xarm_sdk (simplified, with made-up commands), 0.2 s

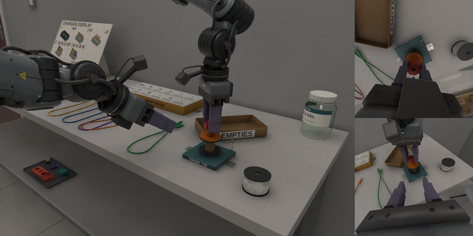R 304 -42 1088, 64 52 -56, 63 -78 0, 46. L 419 53 1047, 0 0 -100, 32 -95 0, 33. Base. Camera 382 -642 1337, -7 93 -37, 100 8 2
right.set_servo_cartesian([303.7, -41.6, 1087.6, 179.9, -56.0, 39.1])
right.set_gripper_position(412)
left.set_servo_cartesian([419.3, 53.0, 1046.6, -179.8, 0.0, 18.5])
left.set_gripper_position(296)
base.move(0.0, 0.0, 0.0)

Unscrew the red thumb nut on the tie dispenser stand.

right.set_servo_cartesian([303.9, -41.5, 1087.8, 180.0, -56.1, 39.2])
left.set_servo_cartesian([419.3, 53.0, 1049.6, -179.8, 0.0, 18.4])
left.set_gripper_position(404)
base.move(0.0, -0.1, 0.0)
